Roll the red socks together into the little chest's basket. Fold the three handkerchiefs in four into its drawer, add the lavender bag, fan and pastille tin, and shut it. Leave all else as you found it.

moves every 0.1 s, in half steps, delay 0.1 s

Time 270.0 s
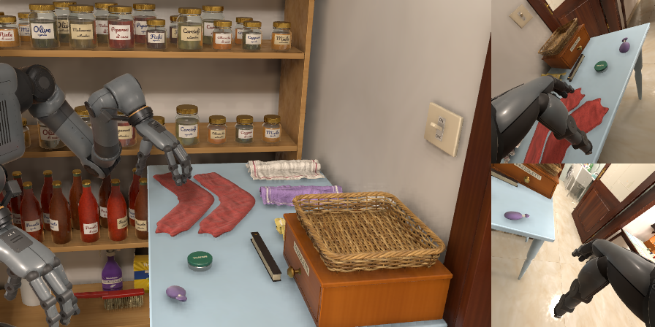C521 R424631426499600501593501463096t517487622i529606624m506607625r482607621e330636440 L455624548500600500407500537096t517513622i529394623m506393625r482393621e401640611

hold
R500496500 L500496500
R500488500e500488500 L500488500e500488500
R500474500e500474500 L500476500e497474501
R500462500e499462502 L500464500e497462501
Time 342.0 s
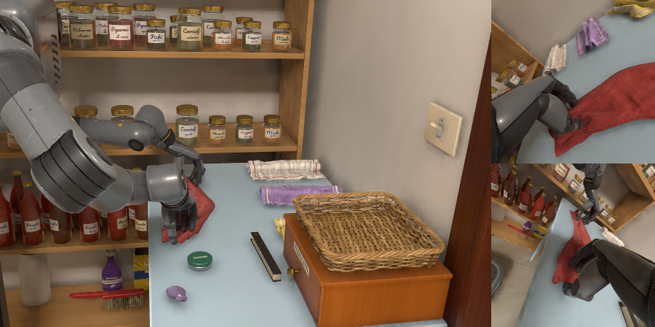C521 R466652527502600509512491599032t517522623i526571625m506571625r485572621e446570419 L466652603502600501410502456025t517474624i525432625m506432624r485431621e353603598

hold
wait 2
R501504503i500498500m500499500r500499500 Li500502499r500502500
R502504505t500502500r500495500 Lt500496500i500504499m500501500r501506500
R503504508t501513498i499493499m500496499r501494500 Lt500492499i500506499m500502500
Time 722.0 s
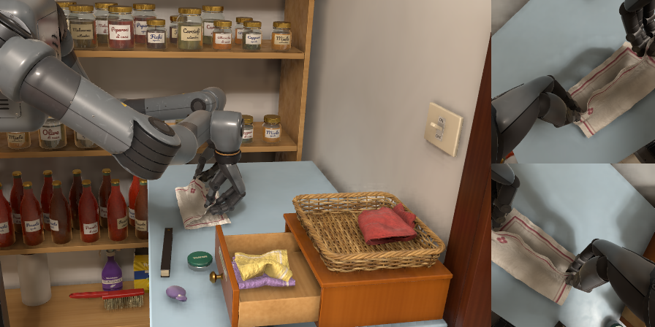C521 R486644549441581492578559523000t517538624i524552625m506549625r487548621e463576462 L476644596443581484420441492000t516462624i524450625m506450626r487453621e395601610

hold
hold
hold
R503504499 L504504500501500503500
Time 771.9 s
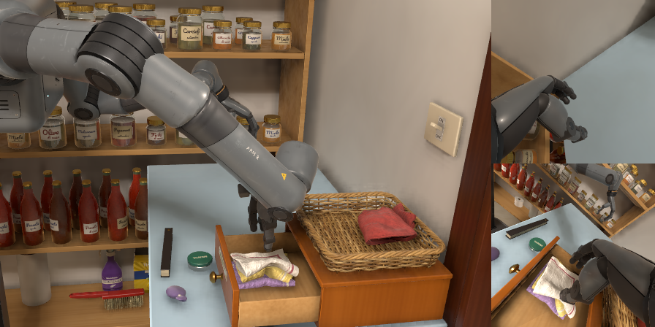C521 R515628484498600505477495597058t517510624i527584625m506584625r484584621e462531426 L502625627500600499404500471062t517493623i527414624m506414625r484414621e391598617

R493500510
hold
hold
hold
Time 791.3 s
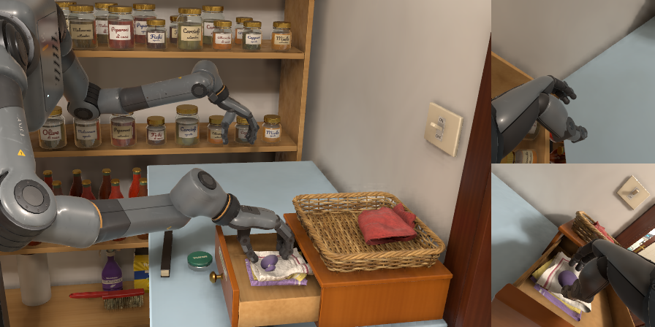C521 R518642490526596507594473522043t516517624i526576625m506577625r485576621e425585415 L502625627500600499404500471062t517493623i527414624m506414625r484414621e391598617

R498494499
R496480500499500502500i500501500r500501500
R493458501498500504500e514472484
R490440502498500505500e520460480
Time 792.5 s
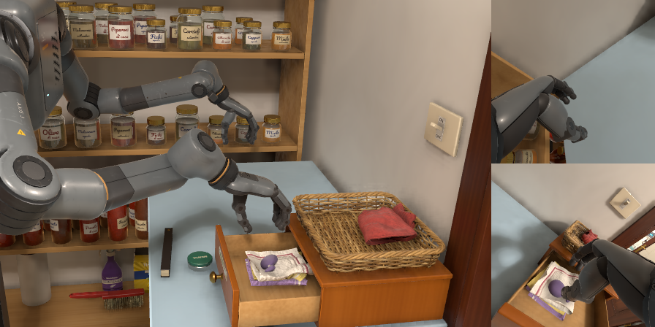C521 R515625491520598505595479523046t516515624i526578625m506578625r485578621e429575410 L502625627500600499404500471062t517493623i527414624m506414625r484414621e391598616

R458494510498504504500t500502500i500499500m500499500r500499500
R438492516499504506500t500501500
R425494521499504508500
R417494524499504508500i500499500r500499500e486506496
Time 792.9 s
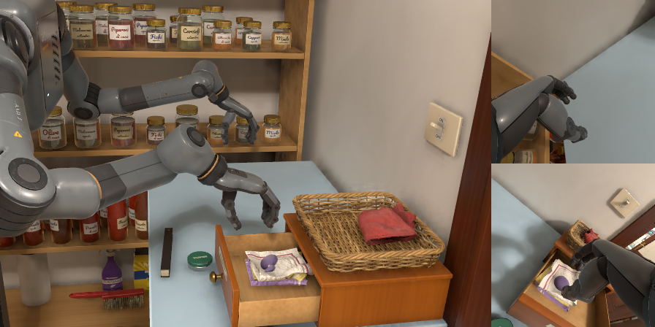C521 R507624493518598504596482521044t516517624i526577625m506577625r485577621e427575409 L502625627500600499404500471062t517493623i527414624m506414625r484414621e391597616

R416494526499506508500t500501500r500499500
R419496525499506508500i500499500m500499500
R423500525499504508500r500499500
R429508527497504507500t501504500i500497500m500498500r500499500
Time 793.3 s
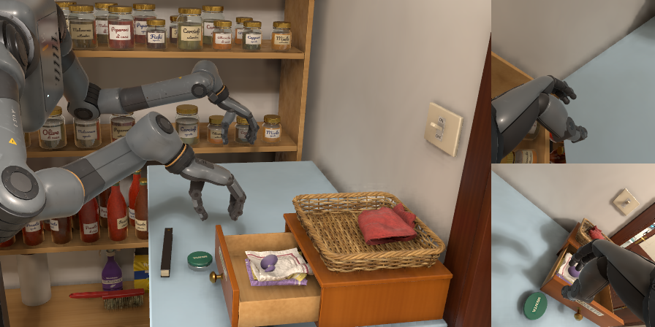C521 R490622498513599503598487517043t516517624i526576625m506577625r485577621e423578409 L502625627500600499404500471062t517493623i527414624m506414625r484414621e391598617

R435520528497506507500t500502500i500498500r500498500
R436534531499506508500t500503500i500498500r500499500e489534526
R438544531499504508500t500500499r500499500
R444552528499504506500t500499500
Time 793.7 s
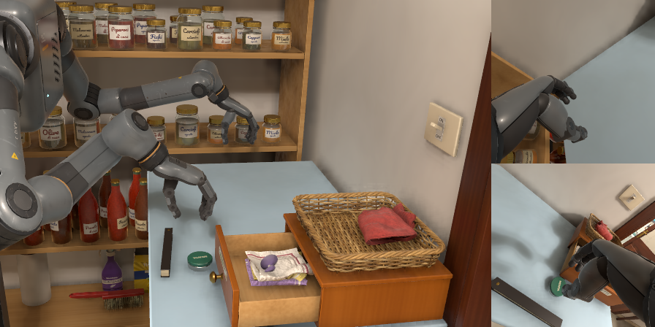C521 R475626504507600501599492513038t517520624i526574625m506575625r485575621e420585413 L502625627500600499404500471062t517493623i527414624m506414625r484414621e391598617

R453556521499504506500t500499500i500499500r500499500
R469554515t500500501m500499500
R483550510t500500501r500499500
R491550505t500501500m500499500e495506506
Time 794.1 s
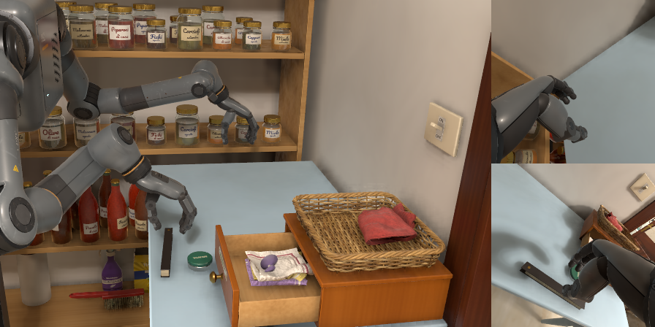C521 R465637509504600500599496510038t517519623i526573625m506574625r485574621e416592418 L502625627500600499404500471062t517493623i527414624m506414625r484414621e391598617

R497552503t500502500r500499500e498504504
R497548501m500499500
R497540501t500501500
R497524501
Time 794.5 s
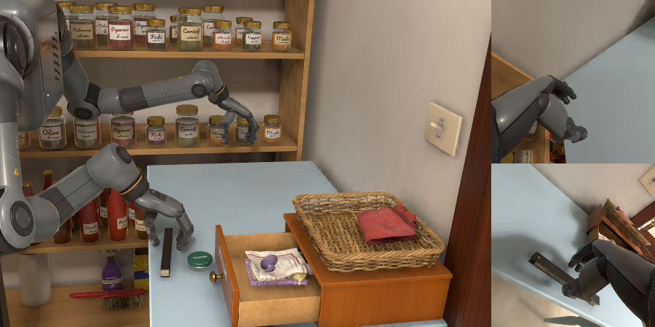C521 R463648510503600500599497510036t517521624i526573625m506573625r485573621e414593419 L502625627500600499404500471062t517493623i527414624m506414625r484414621e391598617

R499512502
R500504500
hold
hold
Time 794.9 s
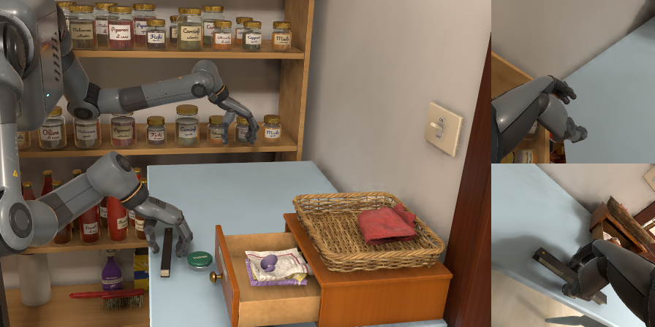C521 R463652510504600500599496510035t517521624i526573625m506573625r485573621e414594420 L502625627500600499404500471062t517493623i527414624m506414625r484414621e391598617

hold
R500502500t500503500i500498500m500499500r500498500
Rt500507499i500496500m500498500r500495500
R500502500t500504500i500496500m500496500
Rt500505499m500498499
Rt501508498i500495499m500497499
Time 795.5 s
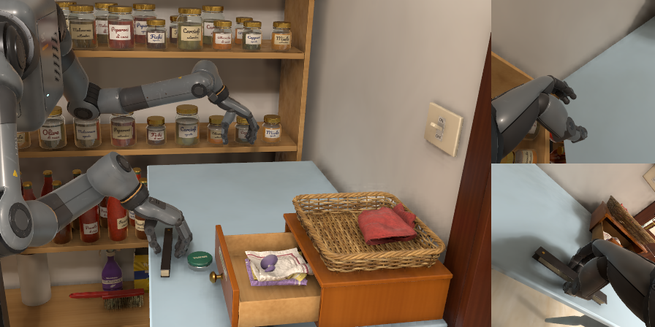C521 R463652510504600500599496510028t517525623i526570625m506571625r485569621e414594420 L502625627500600499404500471062t517493623i527414624m506414625r484414621e391598617

Rm500497499r500497500
Rt501509498i500494499m500497500
Rt500507499i500496499m500497500
Rt500506499i500496499m500497500r500496500
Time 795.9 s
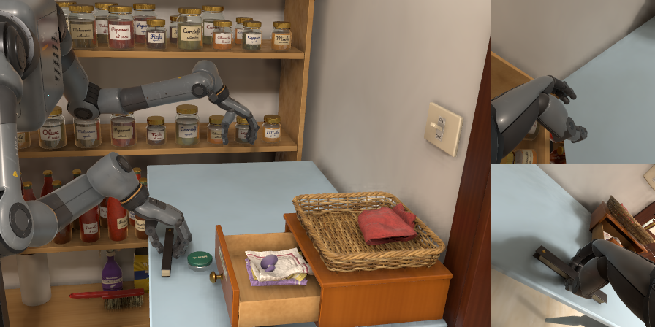C521 R463652510503600500599497510017t518533622i525565624m506567624r486567621e414594420 L502625627500600499404500471062t517493623i527414624m506414625r484414621e391598617

Rt500506499i500496499r500496500
Ri500495499m500497500r500495500
Rt501506499i500494499r500498499
Rt501507498r500498499
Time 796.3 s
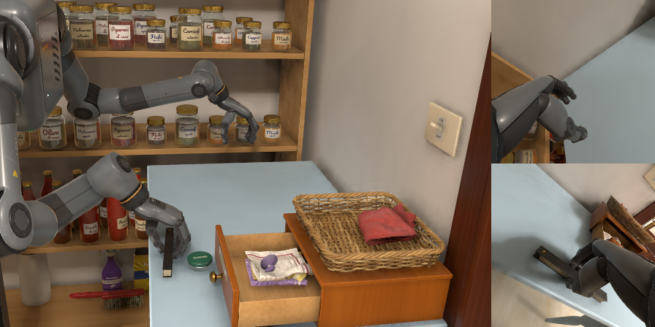C521 R463652510504600500599496510013t517535622i525564624m506565624r486564621e414594420 L502625627500600499404500471062t517493623i527414624m506414625r484414621e391598617

Rt501508498i500494499m500498500r500498499
Rt501509497m500497499r500499500
hold
Ri499493498
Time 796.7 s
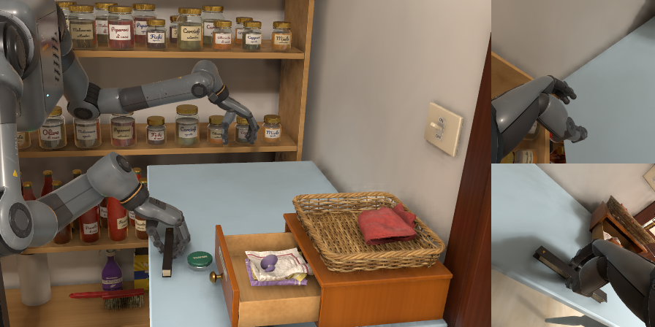C521 R463652510504600500599496510012t517535622i525563624m506564624r486564621e414594420 L502625627500600499404500471062t517493623i527414624m506414625r484414621e391598617

Rr500498499
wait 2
R500488500
R501472498499500502500
R501458498500498504500
